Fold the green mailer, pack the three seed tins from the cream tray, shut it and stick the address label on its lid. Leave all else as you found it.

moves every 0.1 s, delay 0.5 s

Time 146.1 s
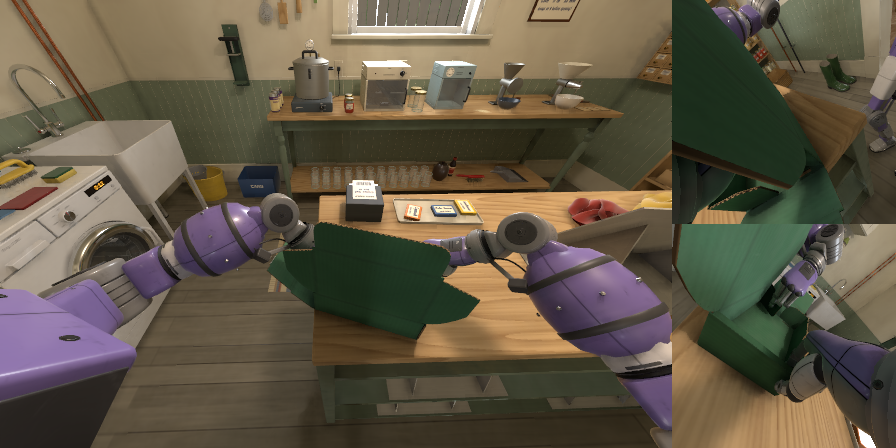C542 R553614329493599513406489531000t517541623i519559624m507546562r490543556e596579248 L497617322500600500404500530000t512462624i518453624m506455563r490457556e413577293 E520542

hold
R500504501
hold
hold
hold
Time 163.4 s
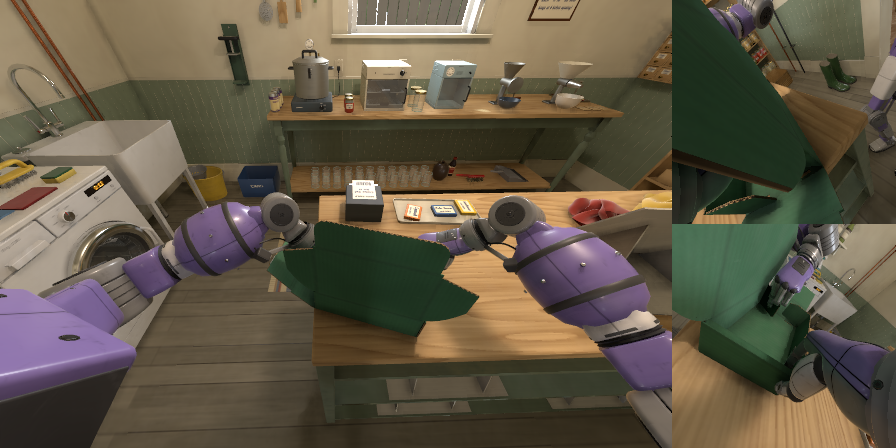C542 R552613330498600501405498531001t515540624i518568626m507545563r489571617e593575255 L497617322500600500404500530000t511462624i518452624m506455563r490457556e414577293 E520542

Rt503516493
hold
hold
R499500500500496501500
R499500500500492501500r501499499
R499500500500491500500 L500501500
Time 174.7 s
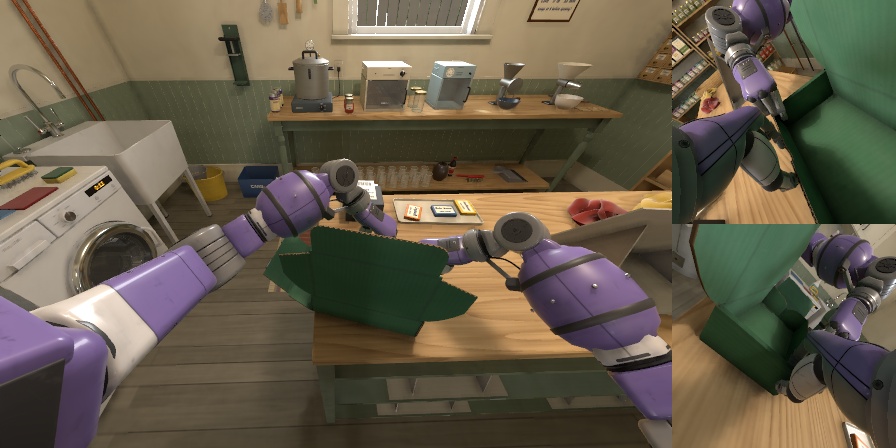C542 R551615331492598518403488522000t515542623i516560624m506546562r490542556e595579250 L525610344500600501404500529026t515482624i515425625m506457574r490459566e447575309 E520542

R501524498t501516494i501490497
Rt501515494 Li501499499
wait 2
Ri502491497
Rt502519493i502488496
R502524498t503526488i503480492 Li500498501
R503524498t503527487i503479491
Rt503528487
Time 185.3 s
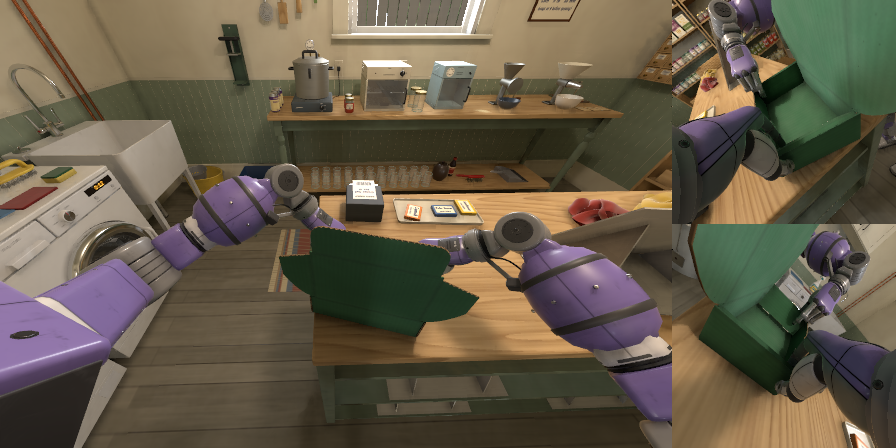C542 R551615331492598518403488522000t515541623i516560624m506547561r490543556e595579250 L494612340494600494402495518008t516463624i516424625m506457569r490458561e422574301 E520542

Lt502479491i501512497
Li502513497m500500499r500499499
Lt503478490i502514497m500500499r500499499
Li502515496r500499499
L502501501t503476489i501516496m500499499r500500499
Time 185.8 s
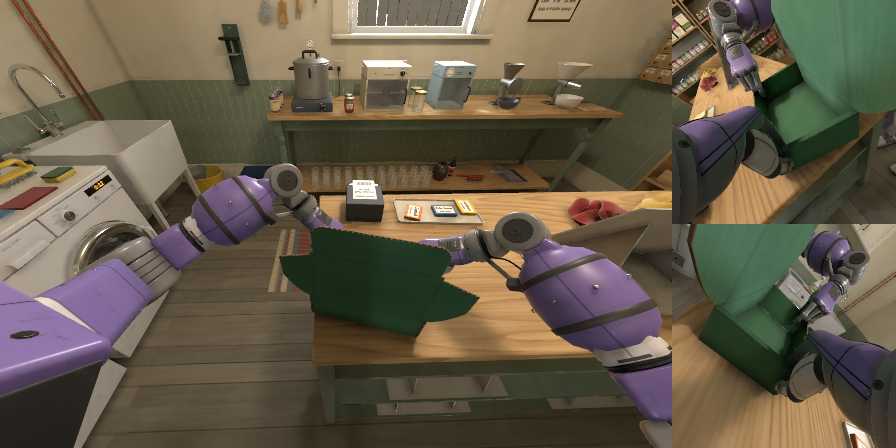C542 R551615331492598518403488522000t515541623i516560624m506546561r490543556e595579250 L494612341493600494402495518001t516459623i516430624m506456567r490459560e422574301 E520542

Lt503475488i501517495m500499499
Li502518495m500500498r500500499
Lt504474487i503519494
Lt504473486i503520494m500500499r500499499
hold
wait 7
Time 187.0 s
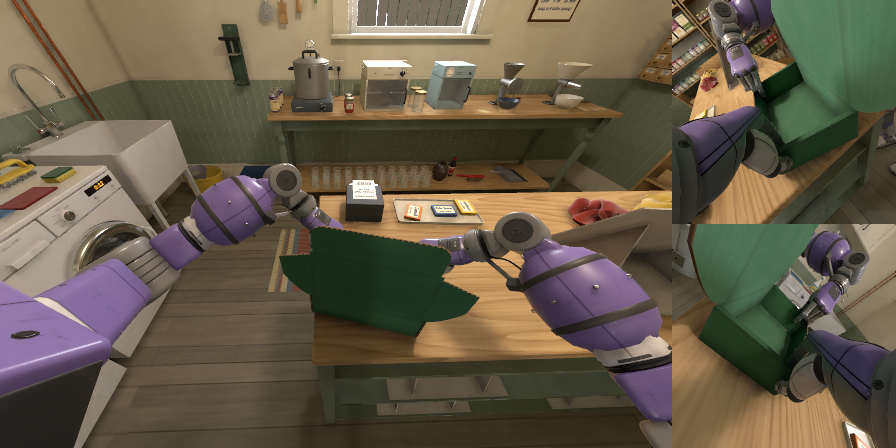C542 R551615331492598518403488522000t515541623i516560624m506546561r490543556e595579250 L494612341494600494402495519000t515458623i515430624m506455563r490457557e422574301 E520542

hold
L502501501499500493500
L502501501497500486500
L502502500496500484500
L503502500497500483500t504476488m500500499r500500499
L502502501497500482500
L501502501496500483500
L501502501496500483500
L501502501496500482500
L501502501496500482500
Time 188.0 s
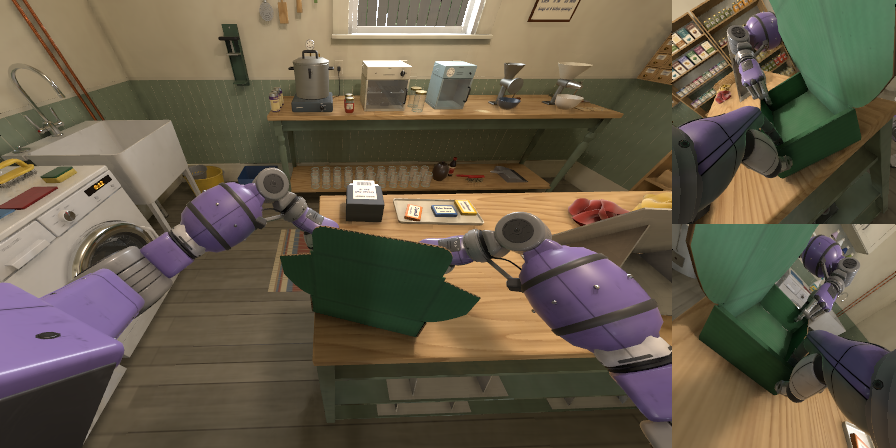C542 R551615331492598518403488522000t515541623i516560624m506546561r490543556e595579250 L494612340512599491403514518000t515458623i515431624m506455563r490457557e420576298 E520542

L501502501497500483500i503521493
L502502501498500489500
Lt503480490i503523492
hold
hold
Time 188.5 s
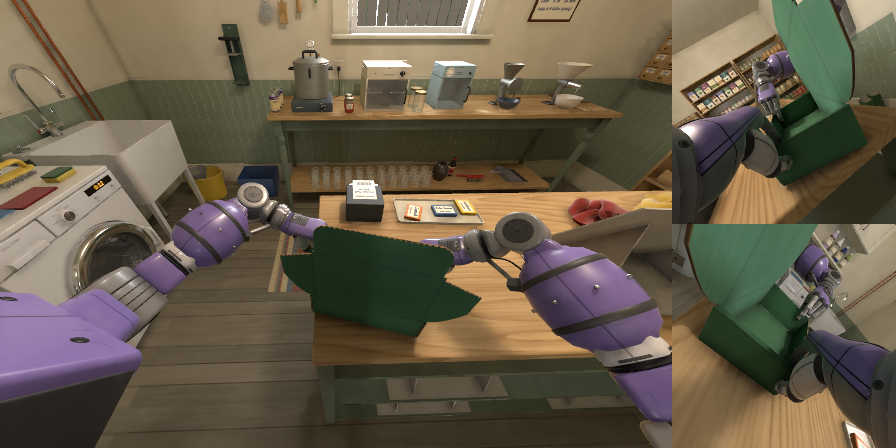C542 R551615331492598518403488522000t515541623i516560624m506546561r490543556e595579250 L493612341543589485412545517000t516456622i515430625m507455563r490457556e418582292 E520542

L505501500503501506500t502485494i502518494
L506500499506502514500t502489496i502515496
L507500499507502516500t501491497i501512496
L506500499507501516500t501491497i501509497
L506501499508501517500t501492497i501506498
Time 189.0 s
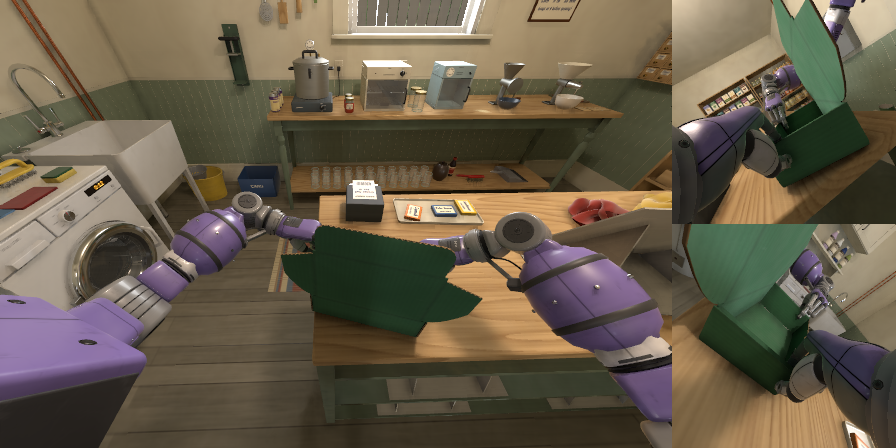C542 R551615331492598518403488522000t515541623i516560624m506546561r490543556e595579250 L493612341553583483418555516000t516455621i516429625m507455563r490457556e419585290 E520542

L506501500508502517500i501504499
L506502499509503516500t500492497
L506503498510504515500t500491497i500502500
L507505497510505515500
L507506497510505515500t499491497
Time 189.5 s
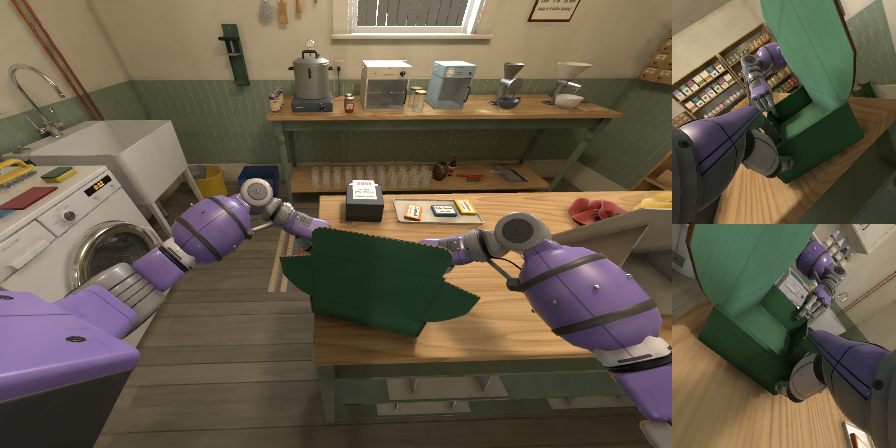C542 R551615331492598518403488522000t515541623i516560624m506546561r490543556e595579250 L493612341529596493407529523000t517458623i515431624m507455563r490457556e417580293 E520542

L507508498510505515500t499492497
L506510498510505515500i501502500
L505512498509505516500t500490497
L504513498508505516500
L503511500505503510500
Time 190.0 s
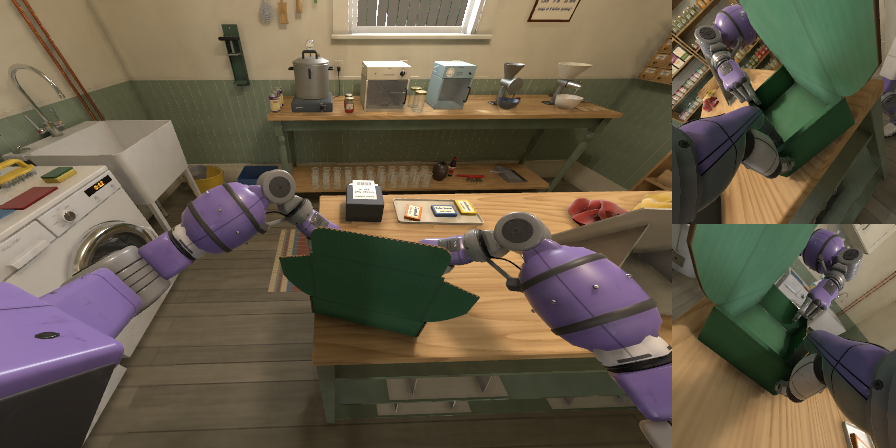C542 R551615331492598518403489522000t515541623i516560624m506546561r490543556e595579250 L494613340497599512406493532002t517460624i515431624m507455563r490457556e420575299 E520542

Lt500486496
hold
hold
Lt501475490i502511498m500500501r500500501
Lt503466484i503520494
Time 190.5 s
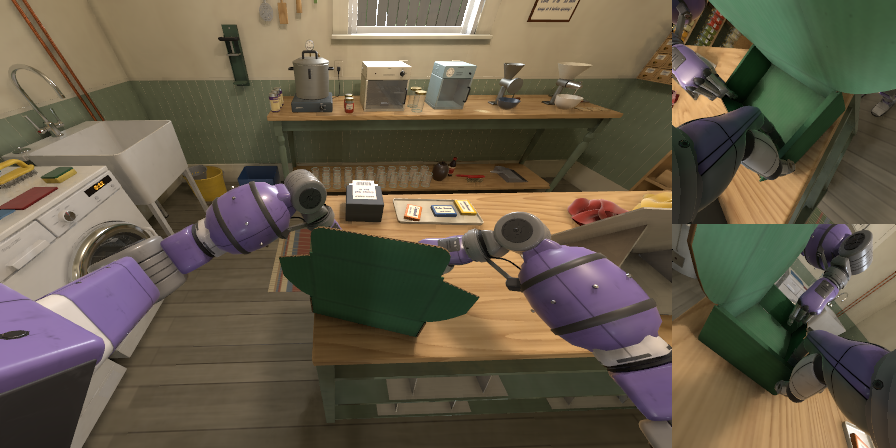C542 R551615331492598518403488522000t515541623i516560624m506547561r490543556e595579250 L495615340475593528413466536008t516465625i515429624m507455563r490457556e425575303 E520542

Li503521494
L500508500t502467485
Lt501470486m500500499r500500499
hold
L500507501
hold
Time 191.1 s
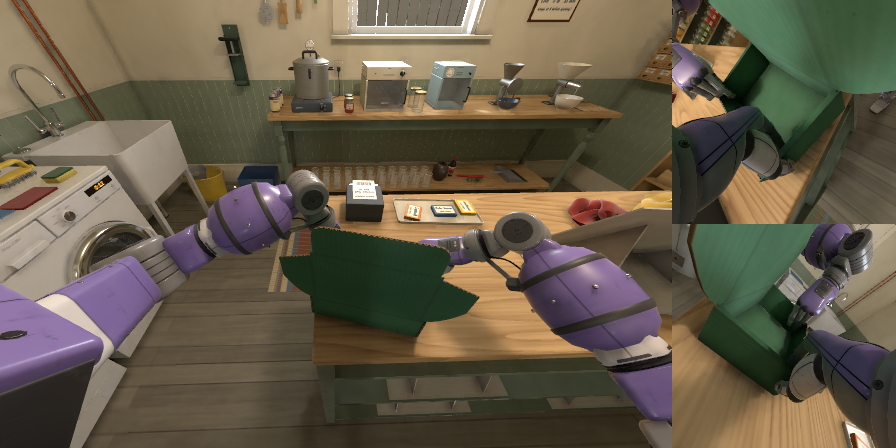C542 R551615331492598518403488522000t515541623i516560624m506546561r490543556e595579250 L495615340475593528413466536007t517464625i515428624m506455563r490457556e426575303 E520542

Lt502469486
hold
hold
hold
hold
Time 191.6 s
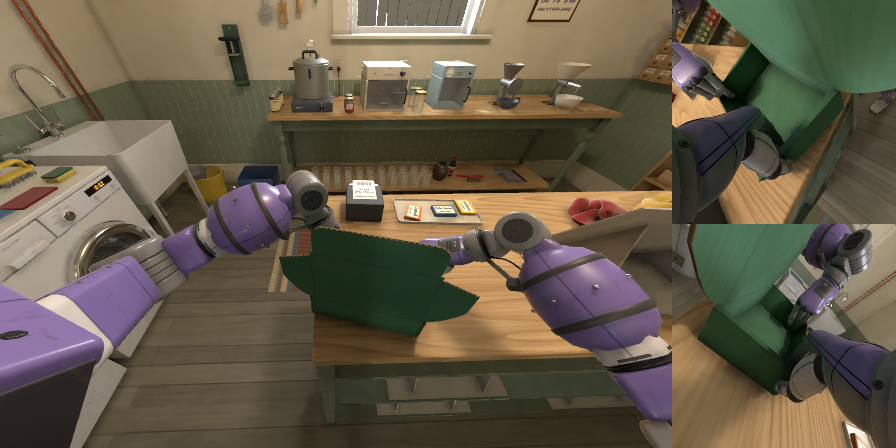C542 R551615331492598518403488522000t515541623i516560624m506546561r490543556e595579250 L495615340475593528413466536005t516463624i515429624m507455563r490457556e425575303 E520542

hold
hold
hold
hold
Lt502470485
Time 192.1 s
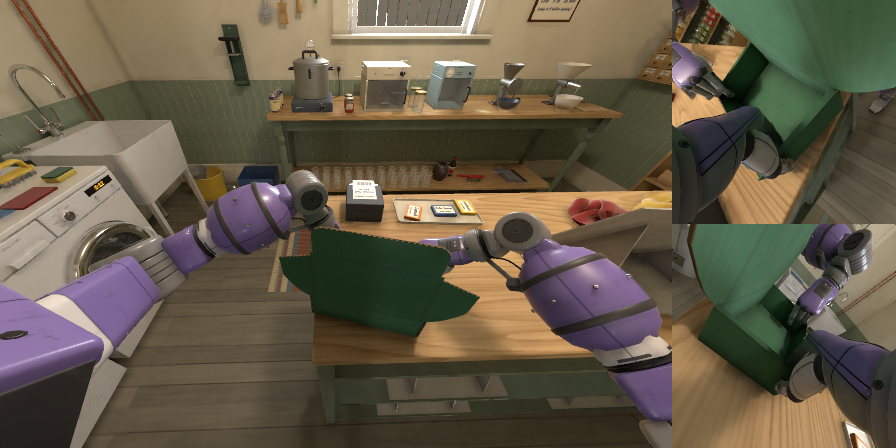C542 R551615331492598518403488522000t515541623i516560624m506546561r490543556e595579250 L495615340475592528413465536003t516461624i515431623m507455563r490457556e425574303 E520542

hold
hold
Lt502473487
hold
Lt503472487i502515496
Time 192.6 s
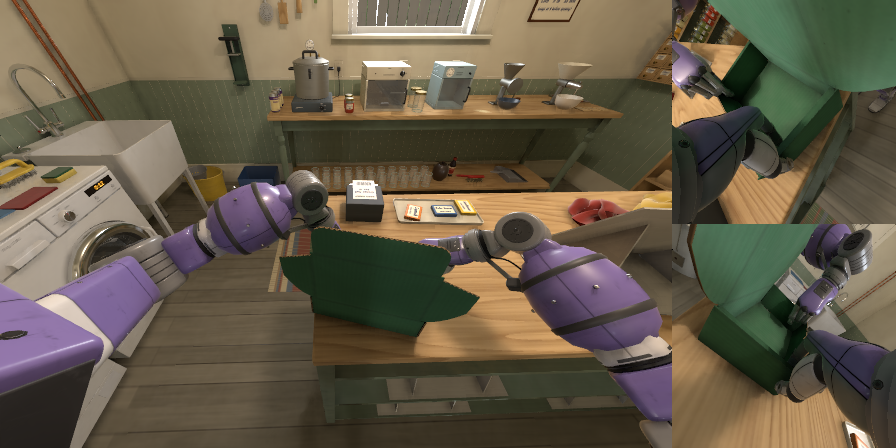C542 R551615331492598518403488522000t515541623i516560624m506546561r490543556e595579250 L494616340474592529413465536001t516460624i516434623m507455563r490457556e425574303 E520542

L503505500
L502503500499501499500
L501500501498501497500t503471486
L501500501497500496500
L502500501498499495500
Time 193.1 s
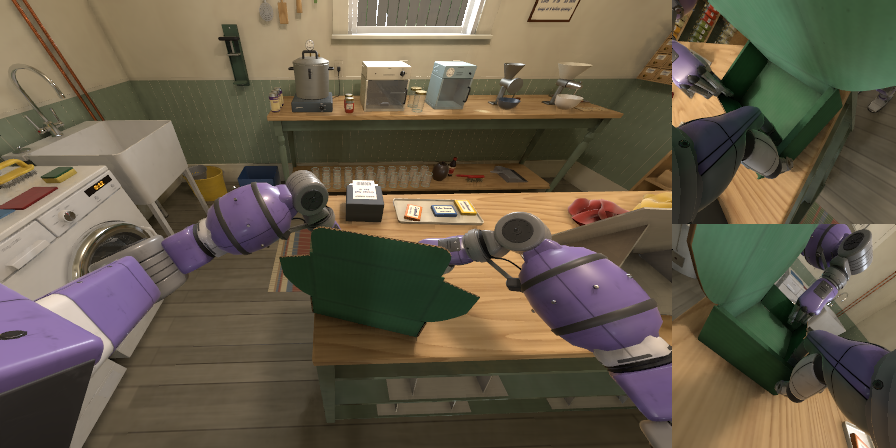C542 R551615331492598518403489522000t515541623i516560624m506546561r490543556e595579250 L494616340474592529414464536000t516460624i516435623m507455562r490457556e425574303 E520542

L502501501498499495500t502473486
L502501501497500495500
L502500501497500494500
L502500501498500494500i501511496
L501501501498499494500
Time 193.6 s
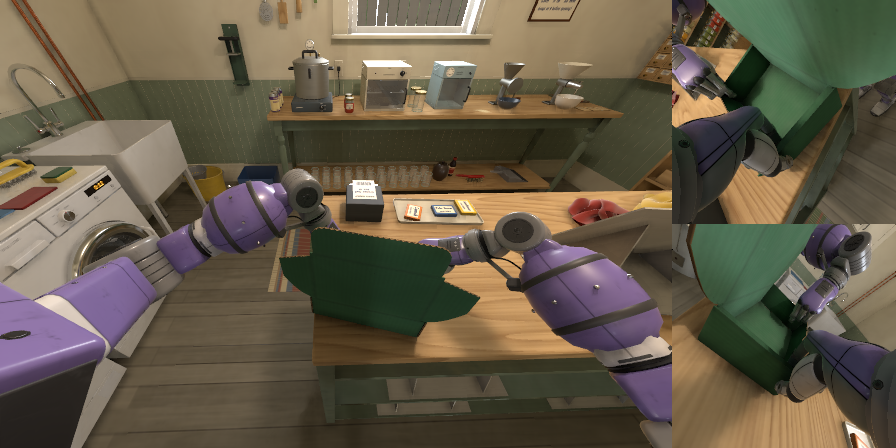C542 R551615331492598518403489522000t515541623i516560624m506546561r490543556e595579250 L494615340478594526412469536000t517458623i516438623m506455562r490457556e424574302 E520542

L501501501497499495500
Lt502472485i502510496
L502501501499500498500
hold
hold
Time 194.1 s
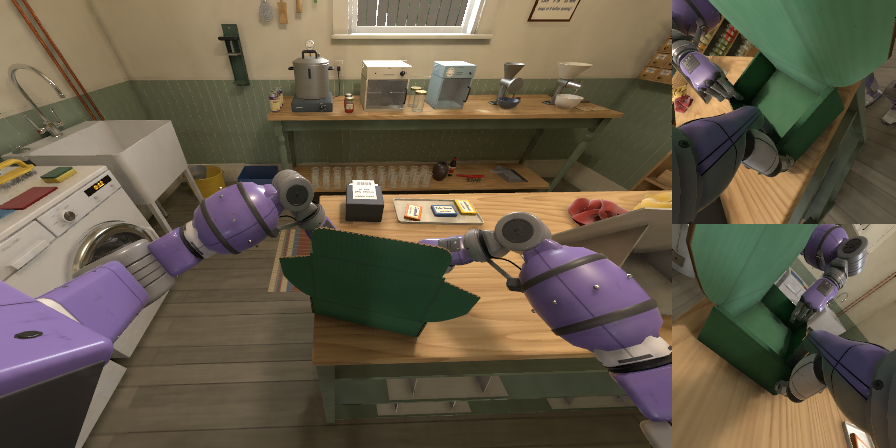C542 R551615331492598518403489522000t515541623i516560624m506546561r490543556e595579250 L494615340486596523410478537000t517458624i516439623m506454562r490457556e421575301 E520542

L501500501496497493500
L499499502492494487500
L498499503491493485500i501509497
L498499504491493486500e490501491
L499502503494496491500
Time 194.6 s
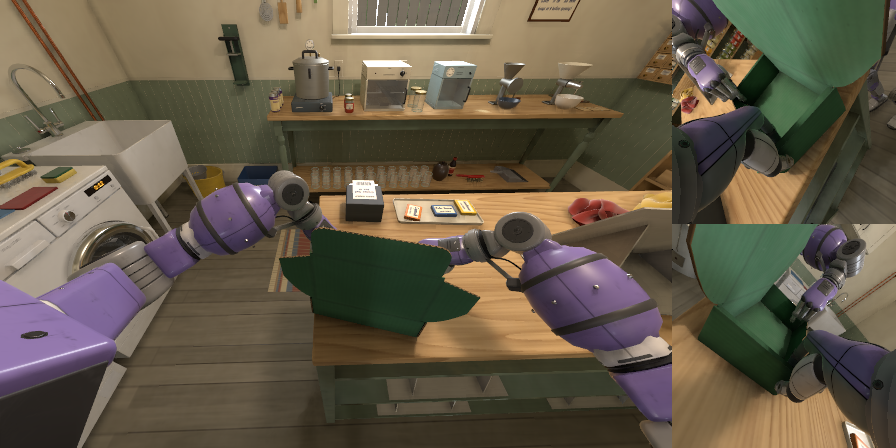C542 R551615331492598518403488522000t515541623i516560624m506546561r490543556e595579250 L494615340489597522409482536000t517458623i517439623m506454561r490457556e420575300 E520542

L500506502
L501509501t503466484i502515495
L501512501
L501515501t502469486i502514495
L501517500t502469484i502517493
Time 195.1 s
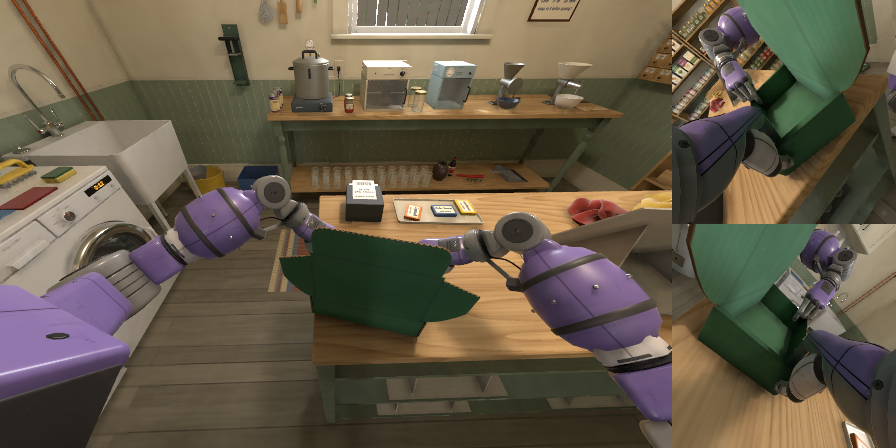C542 R551615331492598518403488522000t515541623i516560624m506546561r490543556e595579250 L493614341508599509404505528000t517458623i517439623m506453562r490457556e416576296 E520542

L501518500
hold
hold
hold
hold
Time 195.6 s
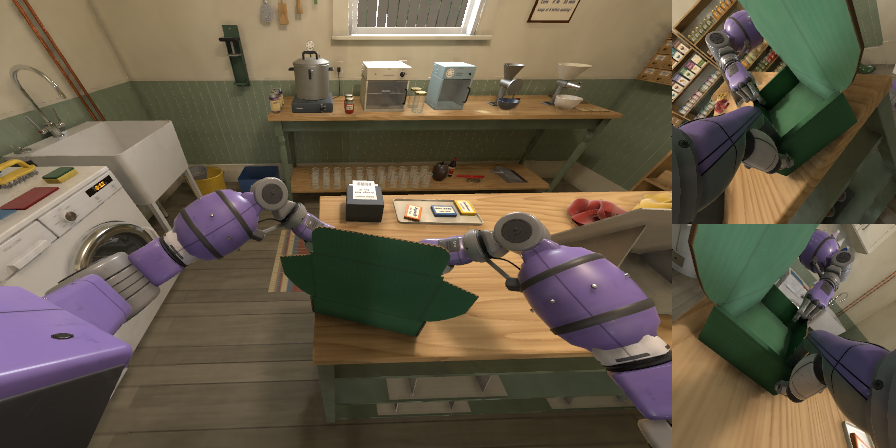C542 R551615331492598518403488522000t515541623i516560624m506546561r490543556e595579250 L494615341510599510404507527000t517458625i517439623m506453562r490457556e416577296 E520542

hold
hold
L499518500t502470485i503515494
L498519500t502472487i503513495
L498520500t502474488i502511496
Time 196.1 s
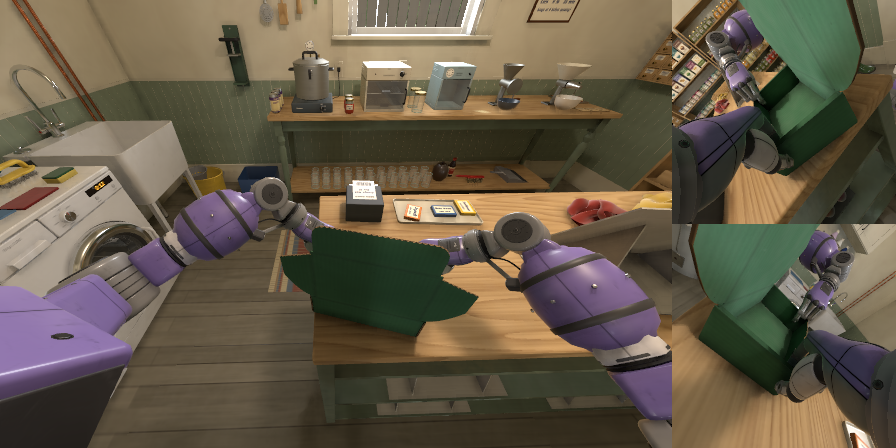C542 R551615331492598518403488522000t515541623i516560624m506546561r490543556e595579250 L494615341510599510404507527000t516458625i516439623m506453562r490457556e416577296 E520542

L497521501t501475489i501510496
Lt501476490i501510497
L497521500t501477490i501509497
Lt501478490
Lt501478491i501509497
hold
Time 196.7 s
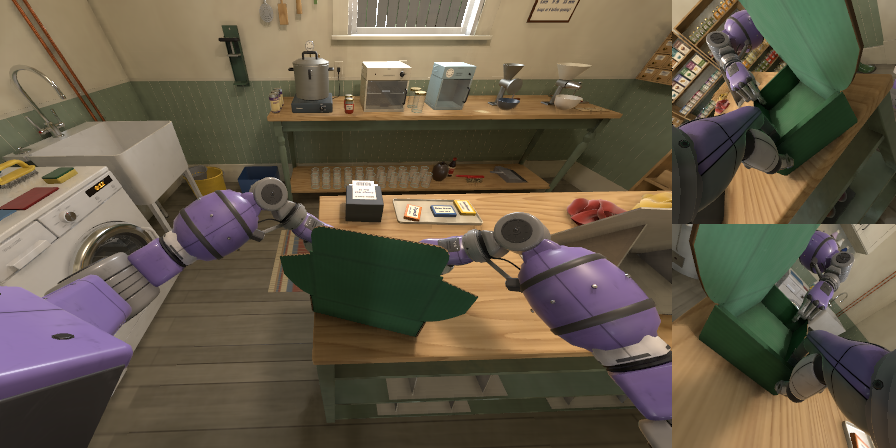C542 R551615331492598518403488522000t515541623i516560624m506546561r490543556e595579251 L493615342511599510404507527000t516458625i517439623m506453562r490457556e415577296 E520542

Lt501479491
R501516500t502516494i502489496 L498520500
R501513500498500500500t502517494i502488496 L498516500499500501500
R500509501499500500500t502517493 L499511501
R500505501500500500500 L500506501
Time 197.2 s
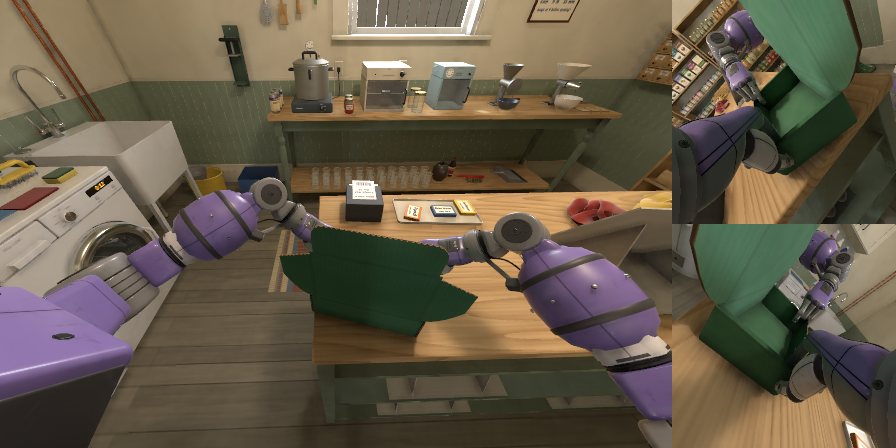C542 R551615331492598518403488522000t515541623i516560624m506546561r490543556e595579251 L493615342511599510404508527000t516457625i517438623m506453563r490457556e415577296 E520542

R500502502 L501502501500500500500
R503502507500497500500 L504501499500497499500
R505502511500494500500 L506501498500494499500
R505502511500493500500 L507501497500493499500
R504502511500493500500 L507502496500493499500
R504502512500493500500 L507502496500493500500
R504503512500492501500 L506502497500493500500i501509497
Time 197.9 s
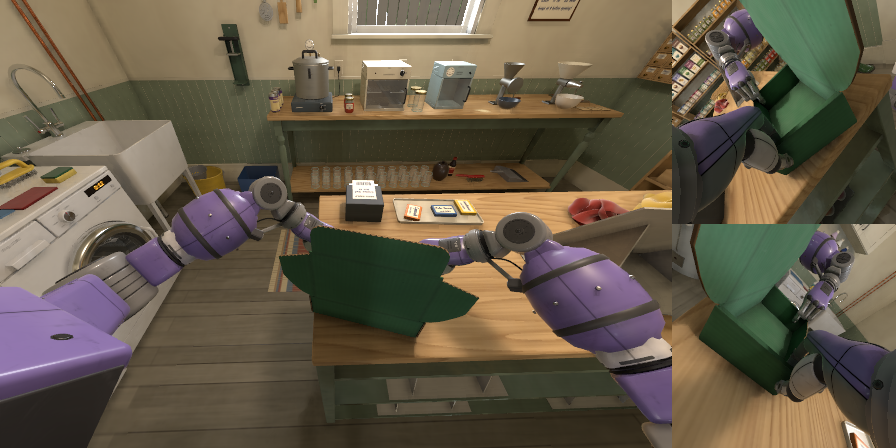C542 R551614330492598518403488522000t516541623i517561624m506545563r490543556e595579249 L493614341510599510404507527000t516457624i516438624m506454563r490457556e415576295 E520542

R505503512500492501500 L507502497500493499500
R505502512500493500500 L507501496500493499500
R505502512499493500500 L507501496500493500500
R504502511499493500500 L507502497500494500500
R502502506500496499500 L504502499500496499500t501481492
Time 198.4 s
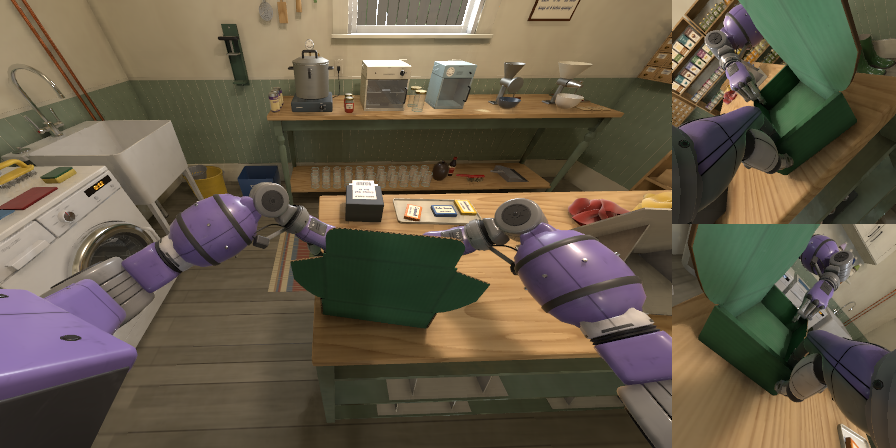C542 R555614337491598517401489511000t516541623i517560624m506545563r490543556e591575257 L496614340509599511401507515000t516457624i516437624m507455563r490457556e414577293 E520542

R500502502 L502501499
R499502500500499500500
hold
hold
R499498500t501513495i501490496 L501497500t501485494i501508497
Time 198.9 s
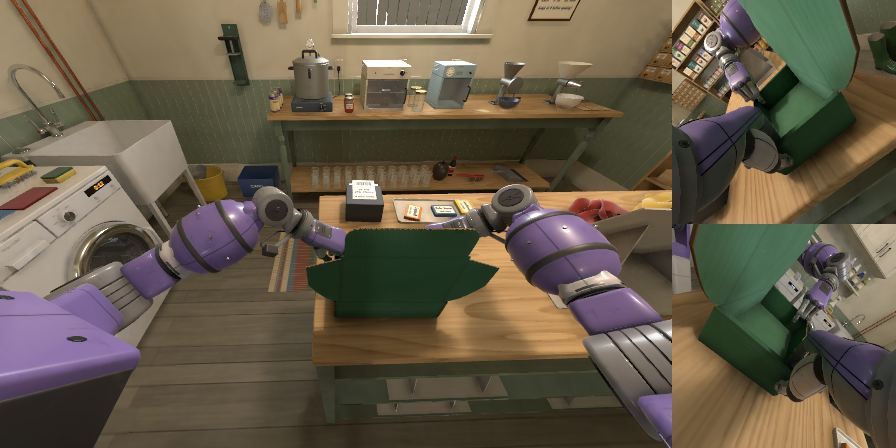C542 R558614343487598515401488497000t516541623i517560624m506545563r490543556e584568268 L499614338507599513400507502000t516456624i516437624m507455563r490457556e414579292 E520542

R499494500t500504499i500497499 L501494500t500495498i500503499
R498492499t500499500i500501500 L500491500t500501500i500499500
R498490499t500499500i500501500 L500489499t500501500i500499500
R500480500t500499499i500502500 L500479500t500501500i500498500
R501470500499501500500t500499499i500502500 L497469501499501501500t500501499i500497500
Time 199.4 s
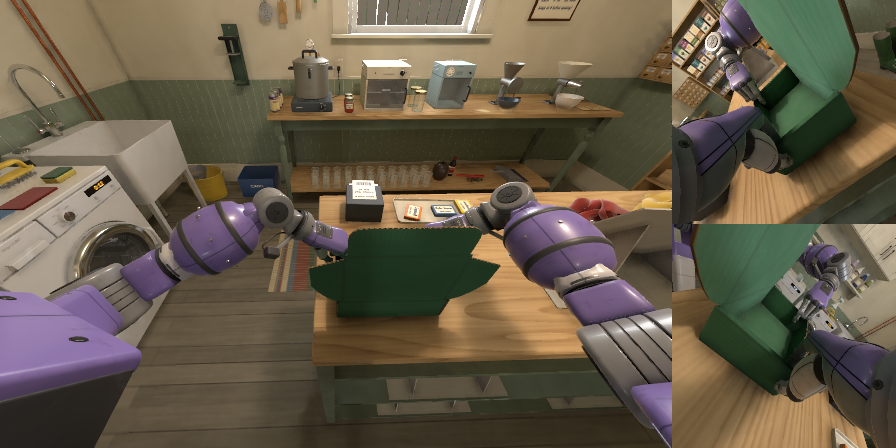C542 R558614344488598515401488496000t516541623i517560624m506545562r490543556e584567269 L499614338508599513400508501000t516456624i516437624m506455563r490457556e413579291 E520542

R502469501498506497500t500493500i500506501m500500502r500499502 L482464506494504501500t500506500i500493501m500500502r500501502
R503475502496510494500t500482501i499513501m500499506r500499505 L465466511489508501500t500518500i500487501m500501506r500501505
R504479503495512493500t500480501i499517500m500498507r500497506e508487501 L456467514487510500500t500518500i500488500m500502507r500503507
R506481503495512493500t500485500i499511499m500499508r500498506e508486501 L458468514488510500500i500495500m500501507r500502507
R506488501497508495500t500492500i500502499m500500506r500499505 L472479509492506501500m500500506r500501505
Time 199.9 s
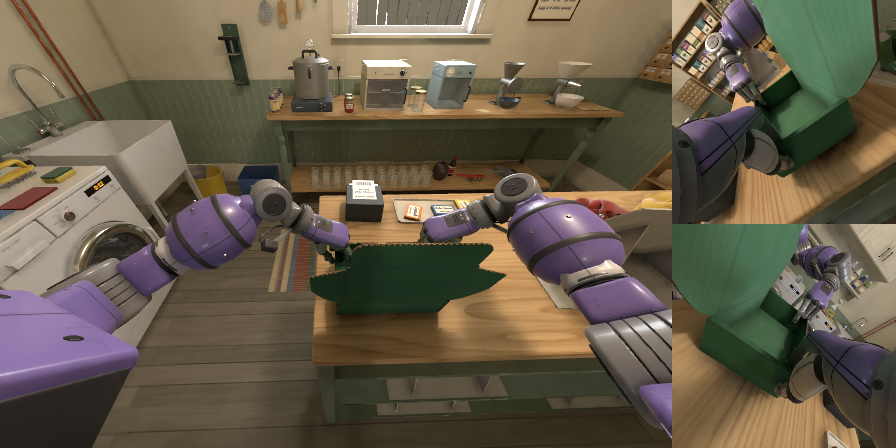C542 R558608343488598515401488495000t515538624i517562624m506545562r490543556e585565269 L499608338508599513400508501000t516460625i516436624m507455562r490457556e413577293 E520542

Ri499489501 Li501513501r500500503
Ri499480502m500500502r500500502 Li502518501r500500502
Ri499475503 Li502521501m500500501
Ri500471502 Li502524501
Ri500468502 Li502527501m500500501
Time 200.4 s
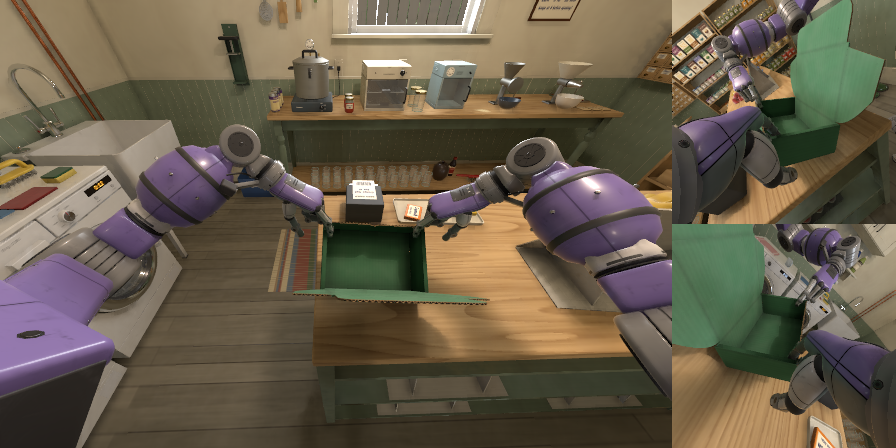C542 R559592344500600510401499513038t515518624i516600623m506543571r490540563e590558269 L482587343509599494401509514032t515478624i514404624m507457570r490460563e411565299 E520542

Ri500465501 Li503529500
Ri500462500r500500501 Li504531499
Ri501460499 Li504533499m499500501
Ri502458498 Li505536498
Ri503456496 Li505538497
